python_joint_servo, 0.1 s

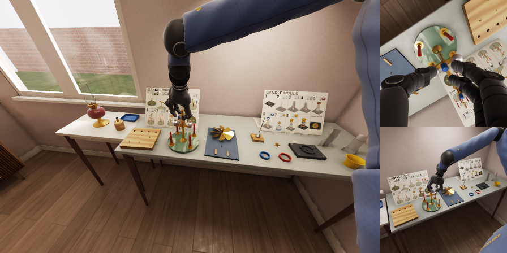R joints 134 24 -115 119 -66 10 141, 720 -34 1051, 38 1 -92, 69 66 29, 23, tips 0 -24 176, 15 23 178, -15 21 177. Torso joints 542. Base. Head -7 34. Camera 143 -15 1375, 82 -10 -57, -12 -99 0
arm.servo_j([2.346, 0.412, -2.007, 2.070, -1.160, 0.174, 2.462])
arm.gripper.move(0.023)
arm.move_thumb(0.000, -0.024, 0.176)
arm.move_index(0.015, 0.023, 0.178)
arm.move_middle(-0.015, 0.021, 0.177)
torso.move(0.542)
base.move(0.000, 0.000, 0.000)
head.move(-0.125, 0.600)

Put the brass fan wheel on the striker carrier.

arm.servo_j([2.354, 0.415, -2.001, 2.065, -1.167, 0.188, 2.455])
arm.gripper.move(0.024)
arm.move_thumb(0.000, -0.023, 0.177)
arm.move_middle(-0.015, 0.022, 0.178)
